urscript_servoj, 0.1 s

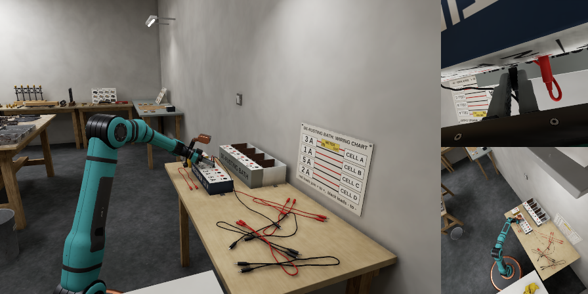R joints -39 17 99 -75 62 109, 806 356 94, 78 -47 -42, 52 86 0, 11. Camera 76 -890 619, 51 81 -28, 85 -53 1
servoj([-0.6784, 0.3007, 1.7322, -1.3070, 1.0858, 1.8981])
rq_move(230)

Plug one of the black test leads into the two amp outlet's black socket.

servoj([-0.6776, 0.3096, 1.7426, -1.3102, 1.0804, 1.9122])
rq_move(255)
